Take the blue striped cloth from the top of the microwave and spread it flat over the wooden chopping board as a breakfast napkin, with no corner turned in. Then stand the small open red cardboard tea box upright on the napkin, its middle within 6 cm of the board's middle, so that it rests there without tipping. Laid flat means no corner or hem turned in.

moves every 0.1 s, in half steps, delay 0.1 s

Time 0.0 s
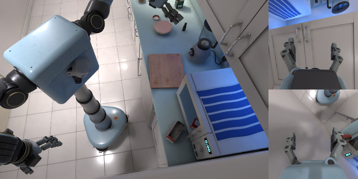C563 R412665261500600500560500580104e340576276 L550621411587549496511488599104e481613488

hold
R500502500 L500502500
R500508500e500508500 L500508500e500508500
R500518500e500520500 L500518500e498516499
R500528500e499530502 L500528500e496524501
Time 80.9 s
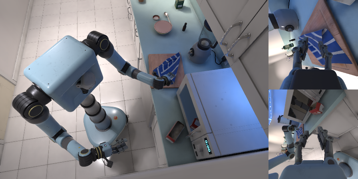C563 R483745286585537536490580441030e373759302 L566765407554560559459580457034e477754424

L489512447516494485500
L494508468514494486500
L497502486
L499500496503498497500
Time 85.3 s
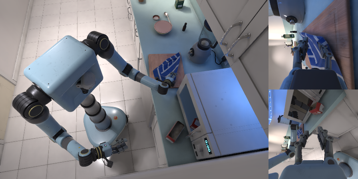C563 R483745286585537536490580441030e373759302 L575772417550545574488588455034e480753419

L501490504517500489500
L502492505513500492500
L501496504508500494500
L501498503506500496500
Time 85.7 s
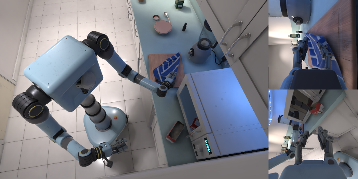C563 R483745286585537536490580441030e373759302 L575771418553533578494593464034e478754417

L501500503
hold
hold
hold
L499500491
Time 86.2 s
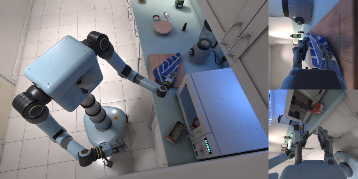C563 R483745286585537536490580441030e373759302 L575771418553531579495594466034e478754417

L500504483497500503500
L500506470492500506500
L498504463487500506496
L490502456483498505500
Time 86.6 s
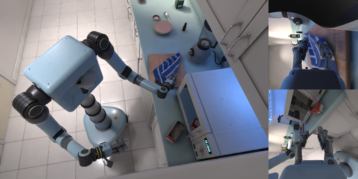C563 R483745286585537536490580441030e373759302 L576772414553535577493593463034e478753414

L482498455478496501493
L474492461474492495500
L470490470474488491496
L474488482479486488500
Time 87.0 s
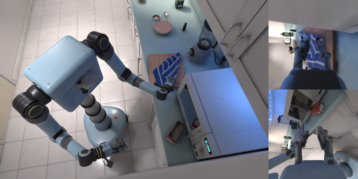C563 R483745286585537536490580441030e373759302 L572771406550546573495586449022e478753409

L480490491485488488500
L491494497492494493500
hold
L499498502
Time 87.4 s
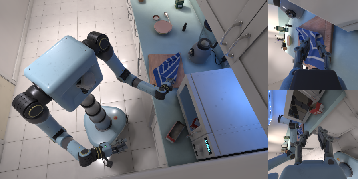C563 R483745286585537536490580441030e373759302 L568769404549550571504580441020e476754408

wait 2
R500496500 L500496500
R500486500e501486503 L500486500e501486498
R500472500e501472504 L500472500e500470500
R499456502e501458504 L500458500e500456500
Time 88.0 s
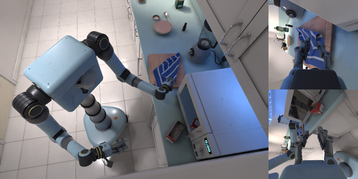C563 R483743286585537536490580441030e373756302 L568768404549550572504581441021e476751408

R497448501e502454501 L500448500e502454501
R500444500e503454497 L500444500e502452501
R500448500e503454499 L500446500e502454501
R500452500e502456501 L500452500e500454500
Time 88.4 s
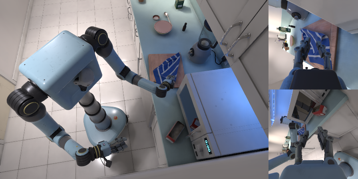C563 R483733286586537536490580441030e374747301 L568757404549550571504581441021e476742408

R500454500e499456502 L499456502e500456500
R498456499e499456502 L499458502e500456500
R498456499e499456502 L498456499e500456500
R500458500e499456502 L498456499e500456500
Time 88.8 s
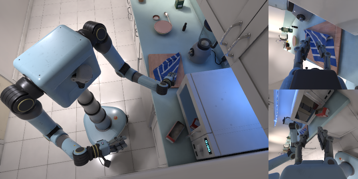C563 R483724286586537536490580441030e374740301 L568749404549550572504581441021e476735408

R500456500e501456503 L498454499e500456500
R500454500e501456503 L499456502e500456500
R499456502e499456502 L500458500e500456500
R497466501e495458507 L500466500e498456499
